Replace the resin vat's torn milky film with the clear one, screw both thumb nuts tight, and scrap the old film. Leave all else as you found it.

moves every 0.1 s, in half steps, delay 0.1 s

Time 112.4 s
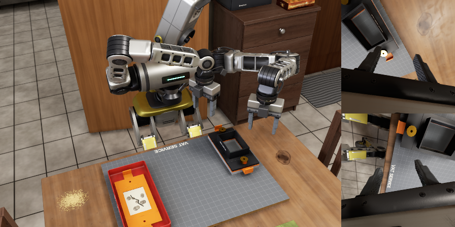C537 R521704523500600500572500430070e451632514 L569703492500600500592500462070e602672552

done
